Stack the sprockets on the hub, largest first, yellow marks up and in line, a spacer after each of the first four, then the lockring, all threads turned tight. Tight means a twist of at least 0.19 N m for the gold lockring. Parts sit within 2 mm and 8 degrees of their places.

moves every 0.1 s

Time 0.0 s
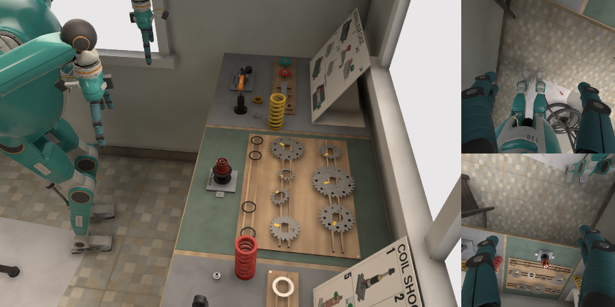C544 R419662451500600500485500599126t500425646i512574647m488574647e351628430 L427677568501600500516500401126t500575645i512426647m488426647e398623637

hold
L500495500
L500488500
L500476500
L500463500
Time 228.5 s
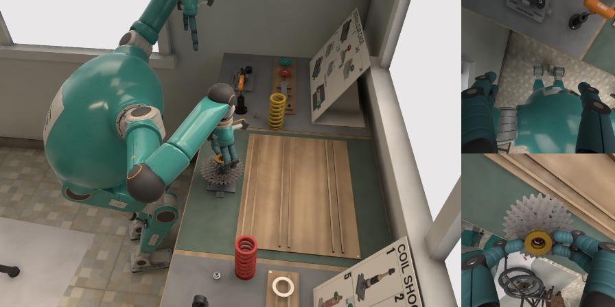C544 R492715469500600500544500410042t500470630i512529630m488529630e449677412 L464675586501600500523500403126t500575645i512426647m488426647e449649652

R500499500501442500500
R500499499500442500500
R500500500500442500500e503503500
R500500500500442501500
R500500500500442501500
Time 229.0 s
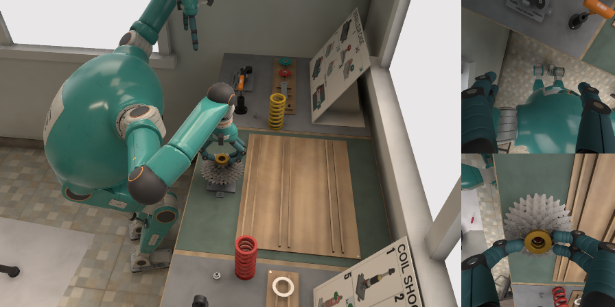C544 R492714469500600500600500507042t500470630i512529630m488529630e450679412 L464675586501600500523500403126t500575645i512426647m488426647e449649652

R500500500500442500500
R500499500500445500500e502504499
R500499500500466500500
R501500500500488500500
R500500500500498501500
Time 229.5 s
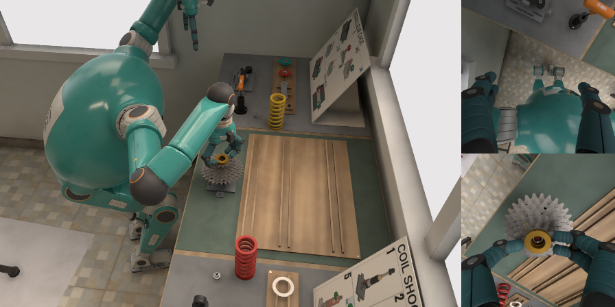C544 R492714469500600500576500565042t500470630i512529630m488529630e451680412 L464675586501600500523500403126t500575645i512426647m488426647e449649652

R500500500
hold
Rt500504500i500496500m500496500
R500500500500501499500t500505500i500495500m500495500
R500500500500502499500m500495500
R500500500500503500500t500498500i500495500m500495500
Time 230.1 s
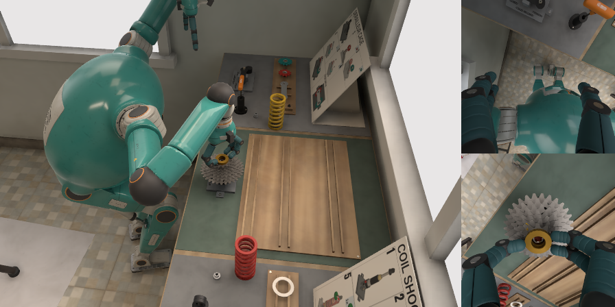C544 R492714469500600500577500564035t500473630i512525630m488525630e451680412 L464675586501600500523500403126t500575645i512426647m488426647e449649652

R500500500500507500500i500496500m500495500
R500500500500526500500t500500499i500499500m500499500
R500501500500546500500t500505498i500498499m500497499
R500501500500556500500t500509497i500495498m500495498
R500500500500558500500t500509497i500494498m500493497e500500500
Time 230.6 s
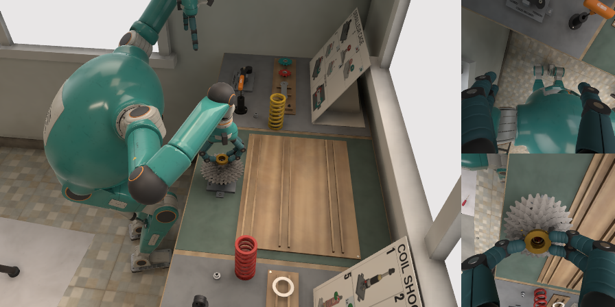C544 R492714469500600500599500511032t500474629i512523630m488523631e450678412 L464675586501600500523500403126t500575645i512426647m488426647e449649652

R500500500500558499500t500509497i500492497m500491496
R500501500500558499500t500509497
R500501500500558500500m500491497
R500501500500558500500
R500501500499558500500e500499500
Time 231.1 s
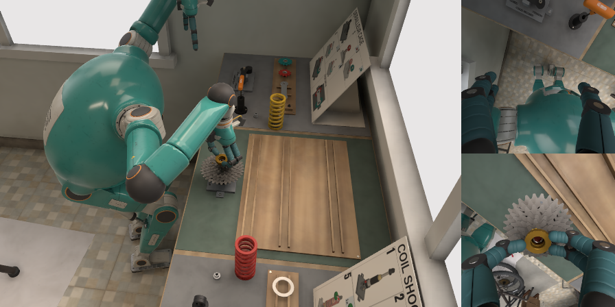C544 R492714469500600501557500418032t500474629i512523630m488523631e449677412 L464675586501600500523500403126t500575645i512426647m488426647e449649652

R500501500499558500500
R500501500499558500500
R500501500500558499500
R500501500500558499500e497499500
R500501500499558500500
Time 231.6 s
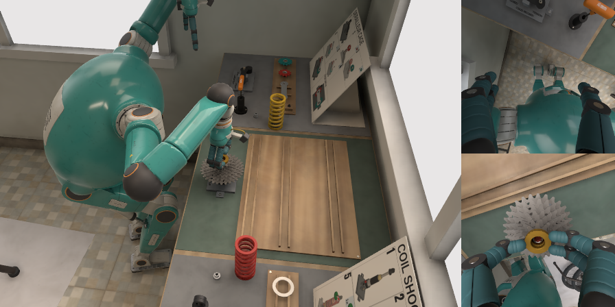C544 R492714469500600501454501411032t500474629i512523630m488523631e448676412 L464675586501600500523500403126t500575645i512426647m488426647e449649652

R500501500499558500500
R500501500500558500500
R500501500500558500500e499498501
R500501500499558500500
R500501500499558500500
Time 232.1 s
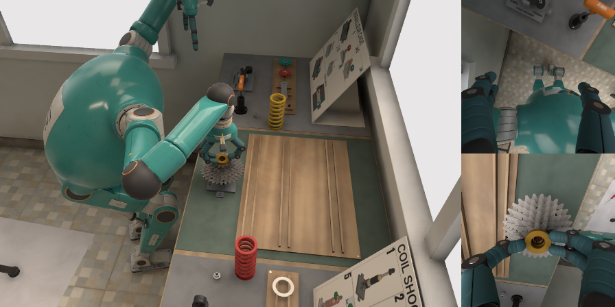C544 R492714469500600500400500498032t500474629i512523630m488523631e447675413 L464675586501600500523500403126t500575645i512426647m488426647e449649652

R500501500500559500500
R500502500500558500500e499498501
R500502500500558500500
R500502500500558500500
R500502500500559500500
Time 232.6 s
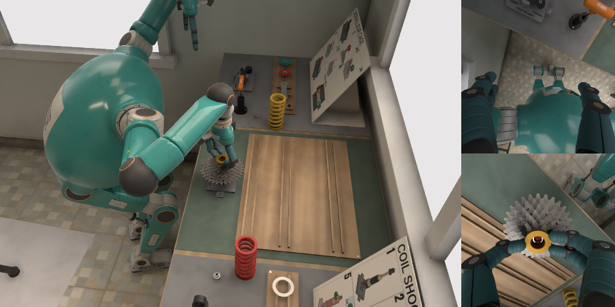C544 R492714469501600500452500588032t500474629i512523630m488523631e445672413 L464675586501600500523500403126t500575645i512426647m488426647e449649652

R500502500500558500500e498497501
R500502500500554501500
R500502500500534501500
R500502500500513500500
hold
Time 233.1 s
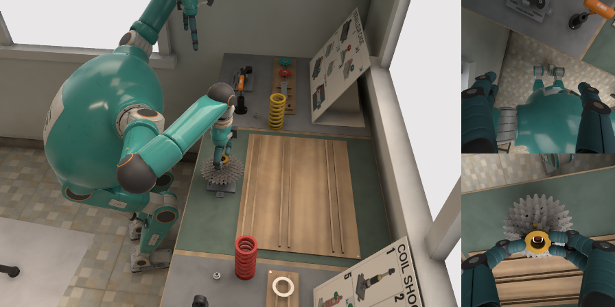C544 R492714469500600500523500597032t500474629i512523630m488523631e444671414 L464675586501600500523500403126t500575645i512426647m488426647e449649652

hold
R500502500500498500500t500507498i500494498m500493497
R500501500500493500500t500502499i500498499m500498499
R500501500500474501500t500499500i500501500m500501500
R500502500500453501500t500498500i500502500m500502500
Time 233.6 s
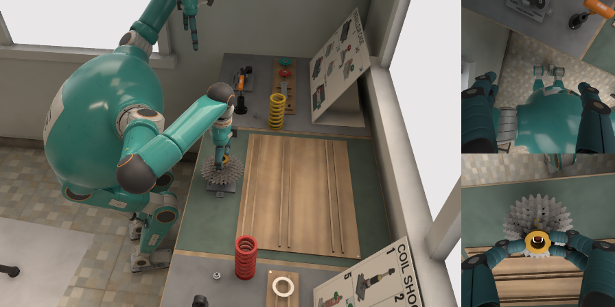C544 R492714469500600500507500600033t500473629i512523630m488523631e445671414 L464675586501600500523500403126t500575645i512426647m488426647e449649652

R500502500500443500500t500496500i500504500m500504500e503506498
R500501500500441500500t500496500i500504500m500504500
R500500500501441500500m500504500
R500500500501442500500t500499500i500502500m500503500e502506498
R500499500500442500500i500502500
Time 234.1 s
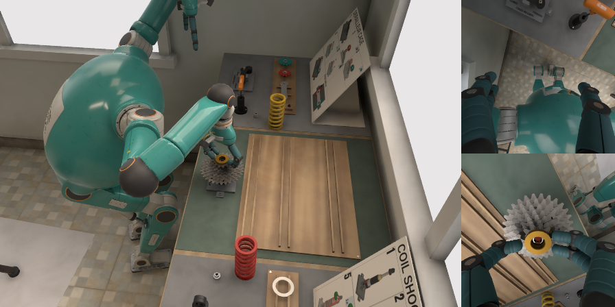C544 R492715469500600500422500563041t500469629i512527630m488528631e446674413 L464675586501600500523500403126t500575645i512426647m488426647e449649652

R500500500500442500500t500501501
R500500500500442500500
R500500500500442500500
R500500500500441500500e504505499
R500500500500441500500
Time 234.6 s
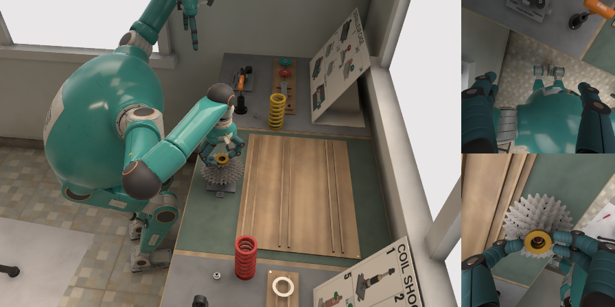C544 R492714469500600500408500461042t500470630i512529630m488529631e447675413 L464675586501600500523500403126t500575645i512426647m488426647e449649652

R500500500500442500500
R500500500500442501500
R500500500500442501500e504504499
R500500500500442500500
R500500500501442500500
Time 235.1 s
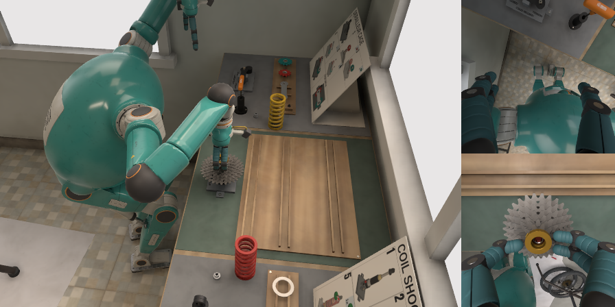C544 R492714469500600500503500400042t500470630i512529630m488529631e449677412 L464675586501600500523500403126t500575645i512426647m488426647e449648652

R500500500501442500500
R500499500500442500500e503504500
R500500500500442500500
R500500500500442501500
R500500499500442501500
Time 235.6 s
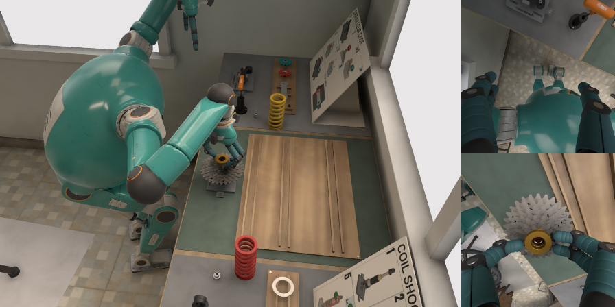C544 R492714469500600500589500455042t500470630i512529630m488529631e450678412 L464675586501600500523500403126t500575645i512426647m488426647e449649652

R500500500500442500500
R500500500500442500500e503505499
R500500500500442501500
R501500500500446501500
R500500500500466500500
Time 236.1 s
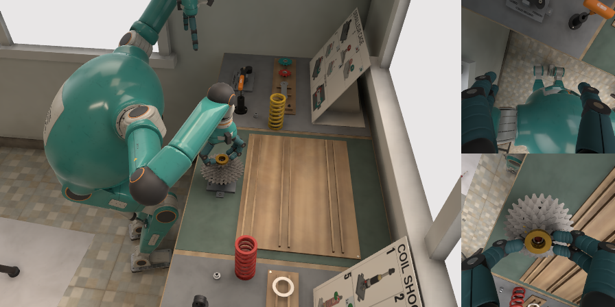C544 R492714469500600500583500556042t500470630i512529630m488529631e451679412 L464675586501600500523500403126t500575645i512426647m488426647e449649652

R500500500500487500500
hold
hold
R500500500500502500500t500505500i500496500m500496500
R500500500500503500500t500506500i500495500m500495500
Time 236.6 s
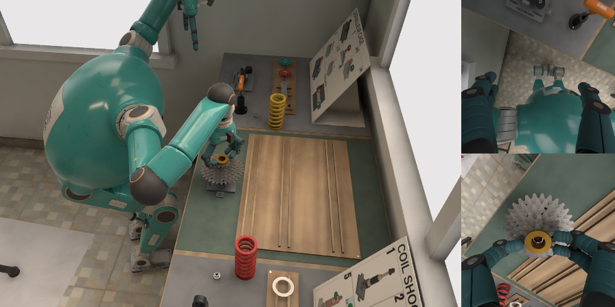C544 R492714469500600500576500564040t500471630i512528630m488528631e451679412 L464675586501600500523500403126t500575645i512426647m488426647e449649652

R500500500500503500500i500495500m500495500
R500500500500506500500t500498500i500495500m500495500
R500500500500525500500i500498500m500499500
R500500500500546500500t500502498i500498499m500498499
R500500500500556499500t500507497i500496498m500495498e499500500
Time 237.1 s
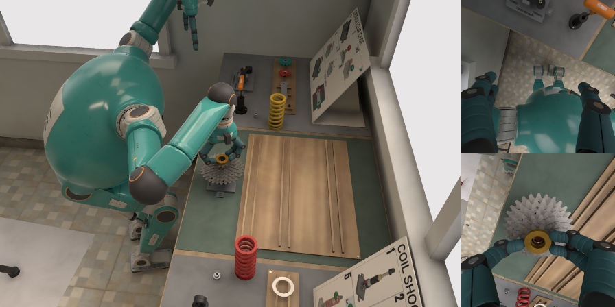C544 R492714469500600500591500542035t500472630i512524631m488524631e450679412 L464675586501600500523500403126t500575645i512426647m488426647e449649652

R500500500500558499500t500509496i500494497m500493497
R500501500500558500500
R500501500500558500500t500509497i500492497m500492497
R500501500500558500500
R500501500500558500500e499500500
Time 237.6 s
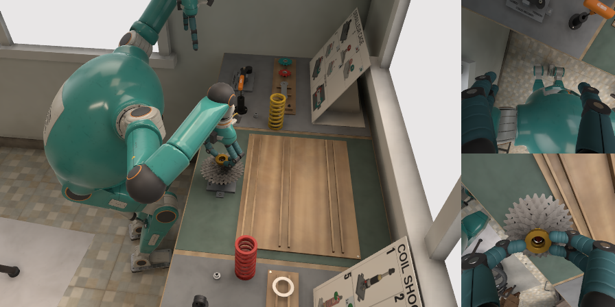C544 R492714469500600500573500432032t500474629i512523630m488523630e449678412 L464675586501600500523500403126t500575645i512426647m488426647e449649652

R500502500499559500500
R500502500499559499500
R500502500499558499500
R500502500500558500500e499499500
R500502500500559500500
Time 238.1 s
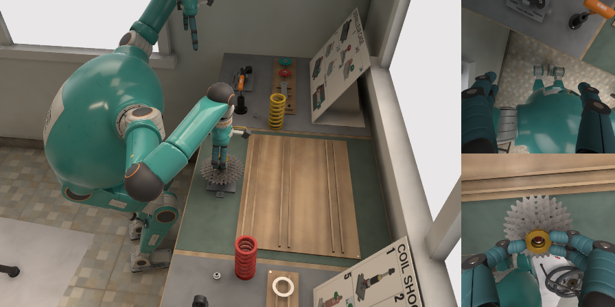C544 R492714469500600500475501403032t500474628i512523630m488524631e448677412 L464675586501600500523500403126t500575645i512426647m488426647e449649652

R500502500499559500500
R499502500499559500500
R499503500500558500500
R499503501500559500500e499499500
R499503502500559501500
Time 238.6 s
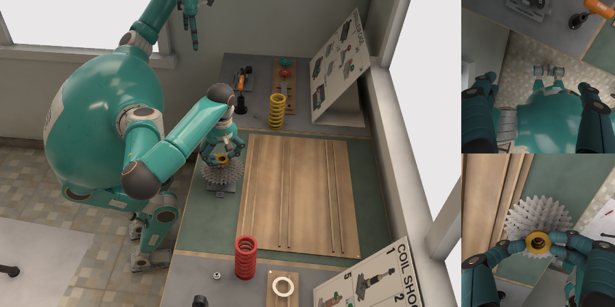C544 R492714468501600500403501477032t500474628i512522630m488524631e447675413 L464675586501600500523500403126t500575645i512426647m488426647e449649652

R499503502500558500500
R500503502499559500500
R500503501499559500500e499497501
R500503500500559501500t500508498m500491496
R499503500500559501500
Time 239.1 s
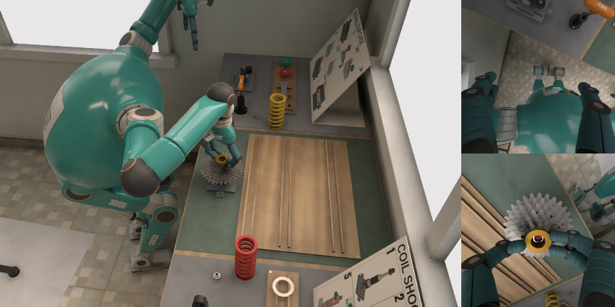C544 R492714469500600500433501575032t500474628i512524630m488523631e446673413 L464675586501600500523500403126t500575645i512426647m488426647e449649652

R499503500500559500500e496496501
R500503500500558500500
R500503500500555500500
R500503500500535500500
hold
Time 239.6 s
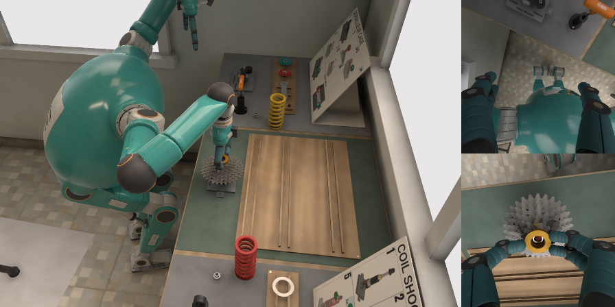C544 R492714469500600499521501598032t500474628i512523630m488523630e445670414 L464675586501600500523500403126t500575645i512426647m488426647e449649652

hold
hold
Rt500504499i500496498m500496498
R500503500501495501500t500500501i500499500m500499500
R500503500501475501500t500498500i500502500m500502500e501504498
R500503500500453500500t500497500i500503500m500503500
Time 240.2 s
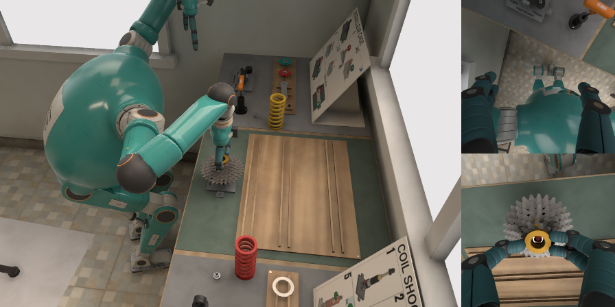C544 R492714469500600500515500599032t500473628i512523630m488523630e445671414 L464675586501600500523500403126t500575645i512426647m488426647e449649652

R500502500500443500500t500496500i500504500m500505500
R500500500500442500500i500503500m500503500e503506498
R500500500501442500500t500499500m500502500
R500500500501441500500i500502500m500502500
R500500500500442500500t500500501e504505499
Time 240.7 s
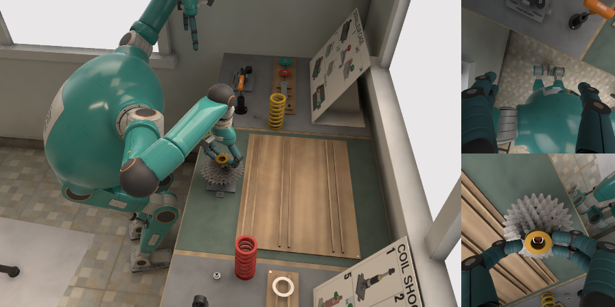C544 R492715469500600500422500563041t500470628i512527630m488527630e446673413 L464675586501600500523500403126t500575645i512426647m488426647e449649652

R500500500500442500500
R500500500500442500500
R500500500500442500500
R500500500500441500500e504505499
R500500500500441500500
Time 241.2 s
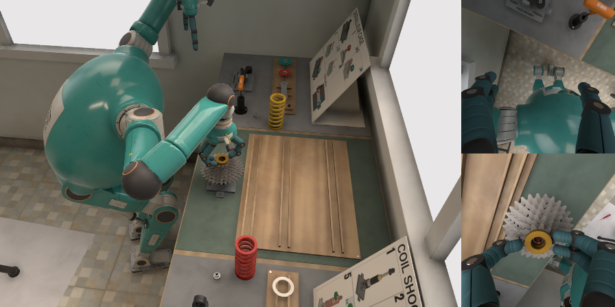C544 R492715469500600500413500451042t500469629i512529630m488529630e447676413 L464675586501600500523500403126t500575645i512426647m488426647e449649652

R500500500500442500500
R500500500500442501500
R500500500500442501500
R500500500500442500500e503505499
R500500500501442500500
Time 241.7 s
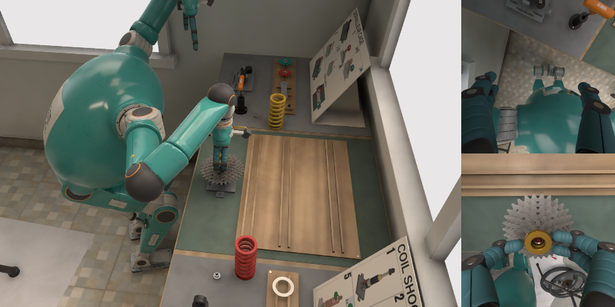C544 R492715469500600500492500400042t500469629i512529630m488529630e449677412 L464675586501600500523500403126t500575645i512426647m488426647e449649652

R500500500501442500500
R500500500500442500500
R500500500500442500500
R500500500500442501500e505504500
R500500500500442501500
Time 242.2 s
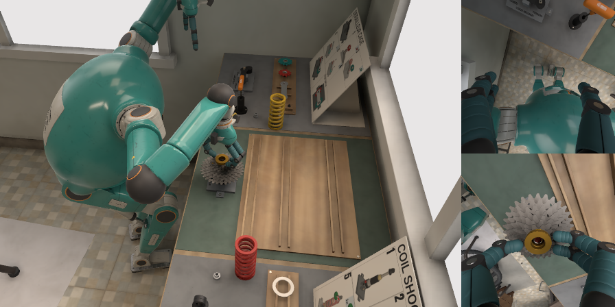C544 R492715469500600500589500455042t500469629i512529630m488529630e450678412 L464675586501600500523500403126t500575645i512426647m488426647e449649652

R500500500500441500500
R500500500500442500500
R500500500500442500500
R500500500500446501500e502503499
R500500500500466501500
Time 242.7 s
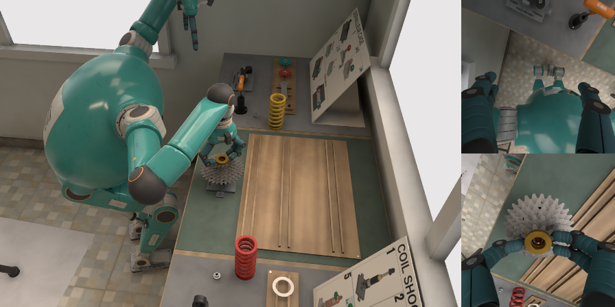C544 R492715469500600500583500556042t500469629i512529630m488529630e450679412 L464675586501600500523500403126t500575645i512426647m488426647e449649652

R501500500500487500500
R500500500
hold
Rt500505500i500496500m500496500
R500500500500502500500t500506500i500495500m500495500
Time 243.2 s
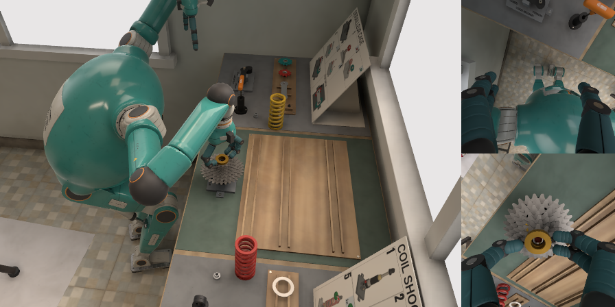C544 R492715469500600500576500565042t500470629i512528630m488529630e451679412 L464675586501600500523500403126t500575645i512426647m488426647e449649652

R500500500500503500500
R500500500500503500500t500499500i500495500m500495500
R501500500500506500500i500500501m500499500
R500500500500525500500t500502498i500498499m500498499
R500500500500546500500t500507497i500496498m500497498
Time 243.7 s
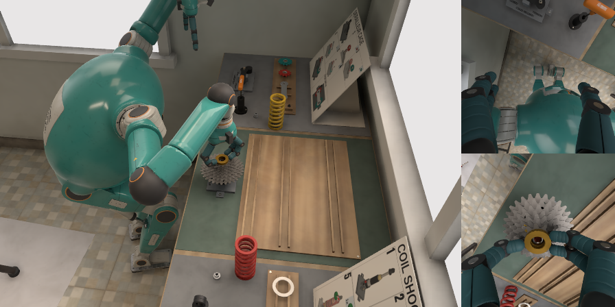C544 R492715469500600500587500550035t500472629i512524631m488524630e450679412 L464675586501600500523500403126t500575645i512426647m488426647e449649652

R500500500500556500500t500509497i500493497m500494498e500500500
R500501500500558499500
R500502500500558499500t500508498i500492497m500493498
R500502500500558500500
R500502499500559500500m500492497
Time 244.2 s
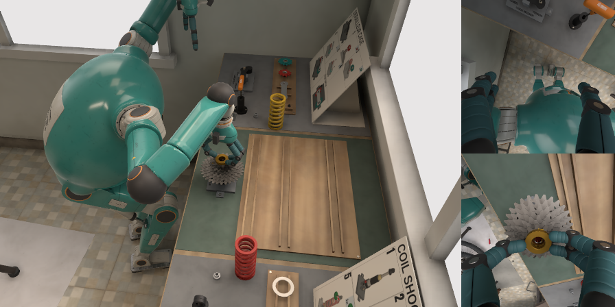C544 R492714469500600500586500449032t500474628i512523630m488524630e450678412 L464675586501600500523500403126t500575645i512426647m488426647e449649652

R500503499499559500500e499499500
R499503499499558500500
R499503499500559500500
R498503499500559500500
R496503499499559500500e498499500
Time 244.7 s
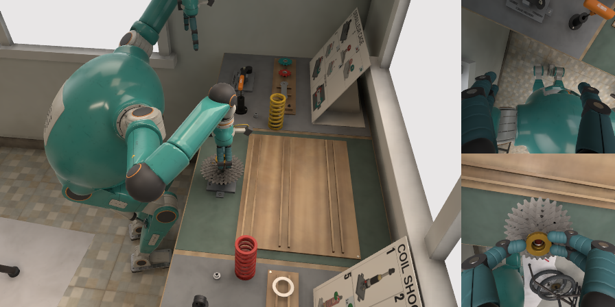C544 R494714469501600501495501400031t500475629i512520630m488525630e449677413 L464675586501600500523500403126t500575645i512426647m488426647e449649652

R494502500499558501500i500496499m500490497e499500500
R494502501500558501500e497499500
R494502503500559500500e496497500
R497502502499559499500t500508497i500493497m500492498e496497500
R499503501500559500500
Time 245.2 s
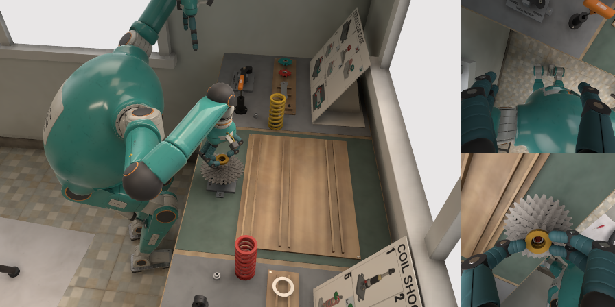C544 R492714469501600500410501456032t500474629i512523631m488523630e447676413 L463675586501600500523500403126t500575645i512426647m488426647e449649652

R499503500500559500500
R499503500500559500500i500490495
R500503500500559501500e499498500
R500503500500558501500
R500503500500558501500
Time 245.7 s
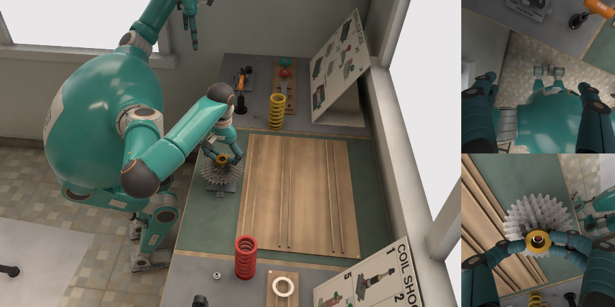C544 R492714469501600500419500559032t500474628i512524631m488523631e446674413 L464675586501600500523500403126t500575645i512426647m488426647e449649652

R500504500500559501500
R500504500500559500500e498497501
R500503500500559500500
R500503500500555500500
R500504500500535501500
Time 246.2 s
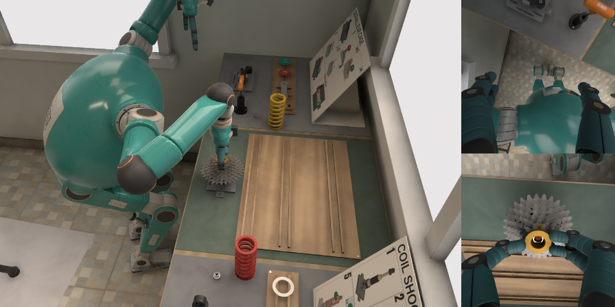C544 R492714469501600500502500600032t500474628i512523630m488523631e444671414 L464675586501600500523500403126t500575645i512426647m488426647e449649652

R501503500500513500500t500508498i500492496
hold
hold
R503503499500500500500t500506499i500495498m500494498
R503503499500495500500t500502499i500498499m500498499
